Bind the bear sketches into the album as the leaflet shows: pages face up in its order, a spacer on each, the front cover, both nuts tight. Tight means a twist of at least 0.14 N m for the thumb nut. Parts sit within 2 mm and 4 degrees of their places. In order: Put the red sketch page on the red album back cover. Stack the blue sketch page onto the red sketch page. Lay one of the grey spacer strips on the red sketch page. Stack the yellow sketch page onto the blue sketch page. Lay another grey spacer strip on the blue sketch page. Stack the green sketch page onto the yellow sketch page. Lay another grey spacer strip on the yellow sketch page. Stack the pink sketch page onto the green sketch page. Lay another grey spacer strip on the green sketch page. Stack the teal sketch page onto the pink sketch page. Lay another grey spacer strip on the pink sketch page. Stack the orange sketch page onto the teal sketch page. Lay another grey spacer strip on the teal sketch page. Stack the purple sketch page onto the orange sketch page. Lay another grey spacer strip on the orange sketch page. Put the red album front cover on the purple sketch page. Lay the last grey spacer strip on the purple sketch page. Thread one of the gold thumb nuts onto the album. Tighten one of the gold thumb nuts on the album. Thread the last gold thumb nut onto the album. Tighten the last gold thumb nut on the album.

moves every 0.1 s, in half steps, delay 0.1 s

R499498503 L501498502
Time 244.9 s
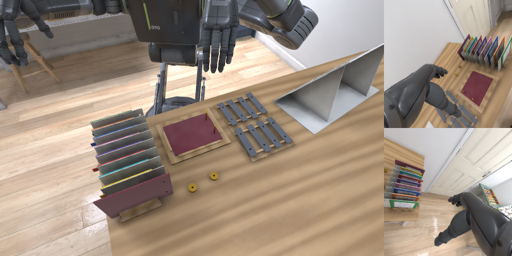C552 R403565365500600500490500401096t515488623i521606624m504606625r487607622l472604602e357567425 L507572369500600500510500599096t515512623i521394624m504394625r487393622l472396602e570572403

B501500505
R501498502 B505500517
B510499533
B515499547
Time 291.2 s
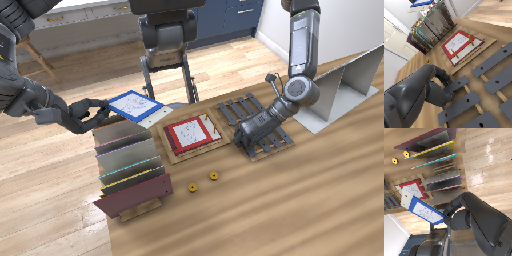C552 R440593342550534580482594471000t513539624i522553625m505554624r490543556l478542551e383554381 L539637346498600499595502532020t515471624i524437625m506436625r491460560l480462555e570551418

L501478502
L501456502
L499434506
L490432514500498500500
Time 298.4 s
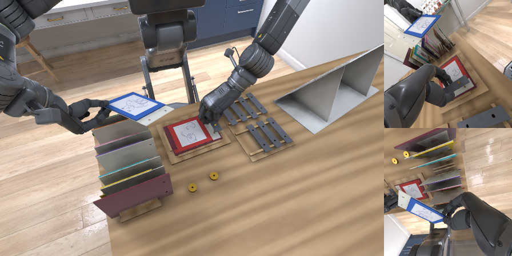C552 R440593342550534580482594471000t514539624i524553625m507554625r490543556l478542551e383554381 L511627363496600497591504541019t515471624i524436625m507436625r491460560l480462555e573533420

hold
hold
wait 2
L499506503
L501512502
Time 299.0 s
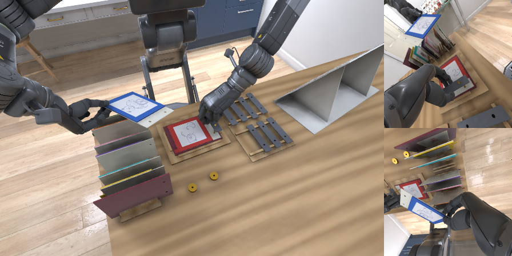C552 R440593342550534580482594471000t515540624i524553625m506554625r490543556l478542551e383554381 L511627363496600497591504541019t515471624i524436625m507436625r491460560l480462555e573533420

L501518502
L501518502
L502516503
L502514503
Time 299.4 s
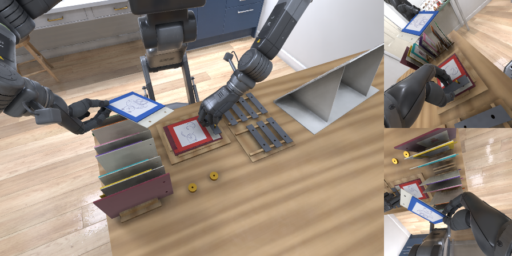C552 R440593342550534580482594471000t515540624i524553625m506554625r490543556l478542551e383554381 L511632363496600497591504541019t515471624i524436625m507436625r491460560l480462555e573536420

L502510503
L499506503
hold
L501500502
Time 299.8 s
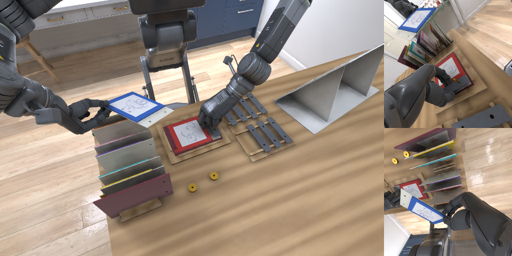C552 R440593342550534580482594471000t515540624i524553625m506554625r490543556l478542551e383554381 L511634363496600497591504541019t515471624i524436625m507436625r491460560l480462555e573538419

hold
hold
Lt501491498i499505499m500504499l500501500
Lt500497500i500502500m500501500l500500501
Lt500501500i500499500m500499500l500499500
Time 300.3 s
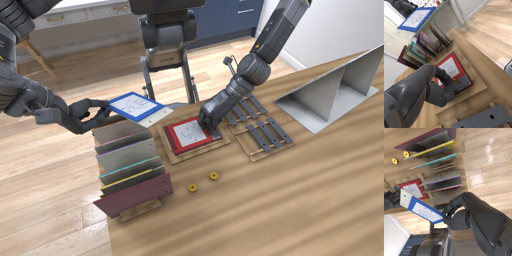C552 R440593342550534580482594471000t515540624i524553625m506554625r490543556l478542551e383554381 L511634363496600497591504541020t515471624i524436625m507435625r491460559l480463555e573538419

Lt500501500i500499500l500499500
Lt500501500i500498500m500498500
L501492502t500502500i500497500m500497500
L501472502t500505500i500494500m500494500r500500501l501500501
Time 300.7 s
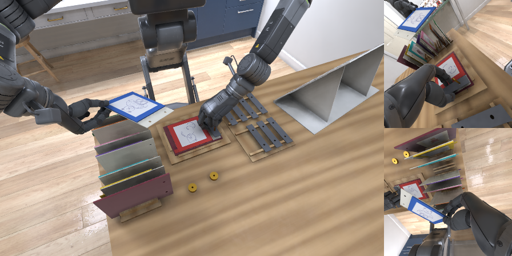C552 R440593342550534580482594471000t515540624i524553625m506554625r490543556l478542551e383554381 L511634363496600497591504541025t515473625i524434625m507433625r490460559l479462555e573538419

L500448504t500510500i500490500m500490500r500500502l500500502
Rt503524489i497488494m500490495 L500424504499496503500
R505498504 L496412505497490507500i500495500r500500502
R525500510 L490396506493476511500r500500502l500500501
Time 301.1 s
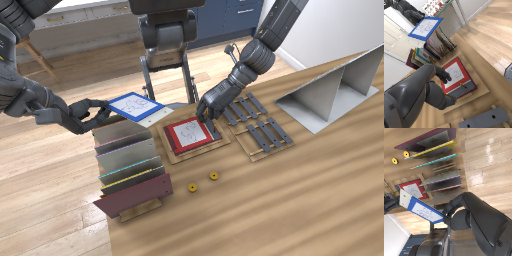C552 R440593342550534580482594471000t515539624i524553625m507554625r490543556l478542551e383554381 L511620363494600496589507544044t515482625i524424626m507423625r491460562l479462557e575526422

R549502519 L485388510490462518500
R571502527 L478388509489456521500r500500502l500499501
R583504531 L467396504489456524500
R587504530 L447422491489458521500r500500502l500499501
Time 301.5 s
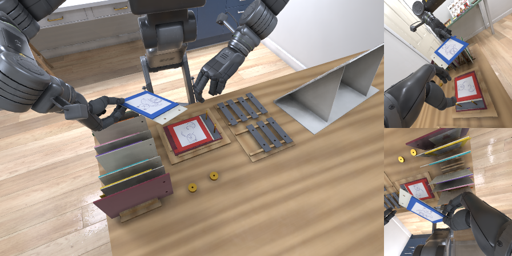C552 R454594347549534580482594471000t515539624i524553625m507554625r490543556l478542551e387556379 L505596364483597485570523567045t515483624i524423626m507423625r491460564l479461558e575508430

R584506528 L431452480491462520500l500500501
R566504522 L432478479492472514500r499500502e435474468
R546502516 L449490482495482508500e450490472
R525498510 L471494492498490504500e473498484
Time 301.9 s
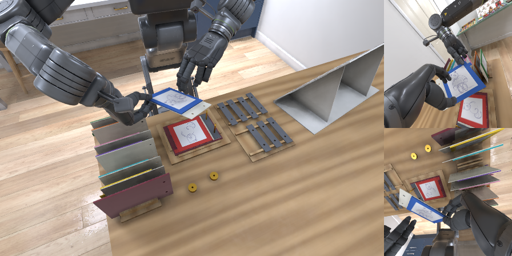C552 R468595351550534580482594471000t515540624i524553625m507554625r490543556l478542551e394558377 L492590359477594476551533579045t515483624i524423626m507423625r490460566l478461559e563501425

Le491502494
hold
hold
R499498503 L501498502i500499500
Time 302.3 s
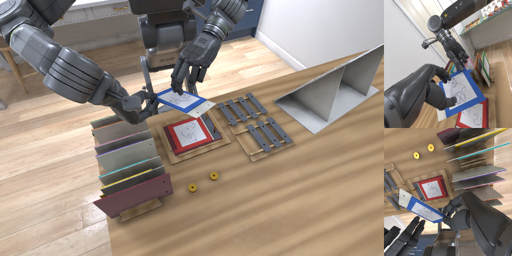C552 R469595352550534580482594471000t515540624i524553625m507554625r490543556l478542551e394558377 L491590359476594475549534580045t515483624i524423626m507423625r490460566l478461559e562501424

Lt500506501i500491500m500497500r500500501
Lt499523500i500473496m499482499r500498514l501501504
Lt499539492i498459488m499467494r497475542l499493530
Lt498541484i497462484m498456485r497433543l494458545
